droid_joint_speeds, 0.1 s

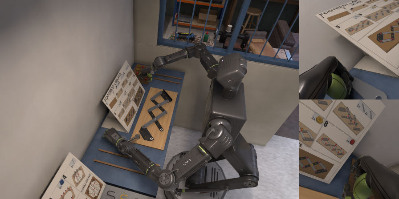R joints 96 64 -106 100 60 -56 58, 550 -347 889, 0 0 -100, 99 -17 0, 18, tips 17 24 107, 17 70 108, 7 43 74, -10 40 66, -21 39 60. L joints 47 40 -63 79 39 -6 22, 649 151 812, 53 -32 -79, -68 40 -61, 0, tips 21 -44 81, 17 -48 125, 6 -44 75, -10 -40 66, -22 -39 60. Torso joints 367. Base. Camera 251 863 1950, 15 -69 -71, -97 -25 4

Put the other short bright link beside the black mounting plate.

[0.00, 0.00, 0.00, 0.00, 0.00, 0.00, 0.00, 0.81, 0.000, 0.000, 0.000, 0.000, 0.000, 0.000, 0.000, 0.000, 0.000, 0.000, 0.000, 0.000, 0.000, 0.000, 0.000, 0.05, 0.06, -0.09, -0.01, 0.06, 0.07, 0.01, 1.00, 0.000, 0.000, 0.000, 0.000, 0.000, 0.000, 0.000, 0.000, 0.000, 0.000, 0.000, 0.000, 0.000, 0.000, 0.000, 0.000, 0.000, 0.000, 0.00]
